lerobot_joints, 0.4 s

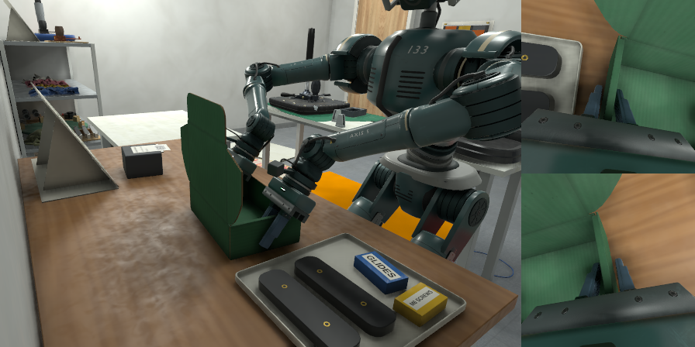R joints 79 33 -105 98 -141 61 -95, 562 -120 31, 59 2 -81, 0 -100 -2, 27. L joints 86 31 -113 99 42 -59 90, 555 121 31, 59 0 -81, 0 -100 0, 23. Torso joints 359. Base. Camera 859 675 399, -44 -83 -34, -89 46 3
{"right_j1.pos": 79.3, "right_j2.pos": 32.5, "right_j3.pos": -104.7, "right_j4.pos": 97.6, "right_j5.pos": -140.6, "right_j6.pos": 61.1, "right_j7.pos": -95.3, "right_grip.pos": 24, "left_j1.pos": 85.7, "left_j2.pos": 30.6, "left_j3.pos": -113.3, "left_j4.pos": 98.7, "left_j5.pos": 41.7, "left_j6.pos": -59.1, "left_j7.pos": 90.3, "left_grip.pos": 21, "t1.pos": 359.3, "forward.pos": 0.0, "left.pos": 0.0, "turn_left.pos": 0.0}

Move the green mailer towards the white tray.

{"right_j1.pos": 79.0, "right_j2.pos": 32.6, "right_j3.pos": -105.0, "right_j4.pos": 97.7, "right_j5.pos": -141.3, "right_j6.pos": 61.0, "right_j7.pos": -95.0, "right_grip.pos": 30, "left_j1.pos": 85.4, "left_j2.pos": 30.6, "left_j3.pos": -113.5, "left_j4.pos": 98.9, "left_j5.pos": 40.9, "left_j6.pos": -59.1, "left_j7.pos": 90.8, "left_grip.pos": 30, "t1.pos": 358.4, "forward.pos": -0.1, "left.pos": -0.1, "turn_left.pos": 0.0}
